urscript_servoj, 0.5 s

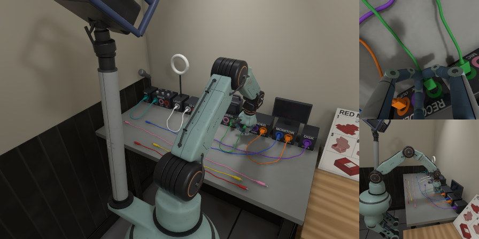R joints 5 40 84 12 41 -41, 590 -19 32, 14 12 -98, 88 45 18, 1, tips 0 1 131, 11 9 131, -10 5 131. Torso joints 269. Base. Camera -437 -279 786, 70 46 -54, 52 -85 -4
servoj([0.0849, 0.6989, 1.4689, 0.2178, 0.7144, -0.7145])
rq_move(253)
set_thumb([0.000, 0.001, 0.131])
set_index([0.011, 0.009, 0.131])
set_middle([-0.010, 0.005, 0.131])
set_torso([0.269])
set_base([0.000, 0.000, 0.0000])

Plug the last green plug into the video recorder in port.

servoj([0.0845, 0.7129, 1.4448, 0.2161, 0.7229, -0.7113])
rq_move(255)
set_thumb([0.000, 0.012, 0.123])
set_index([-0.003, -0.002, 0.120])
set_middle([0.004, -0.002, 0.120])
set_base([0.000, 0.000, -0.0002])
